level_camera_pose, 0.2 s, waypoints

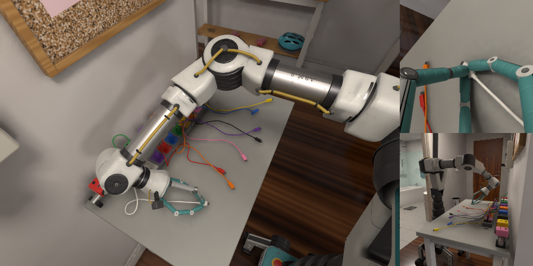R -22 666 251, 73 69 -6, -68 73 6, 3, tips 0 -2 197, 11 3 199, -10 3 199. Base. Camera 681, -3 79 62, 100 4 0
R494666313573569494432573506003t500500500i500500500m500500500 B500500500

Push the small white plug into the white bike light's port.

R493664313572569494432573506000t500505498i482495493m518495493 B500501500
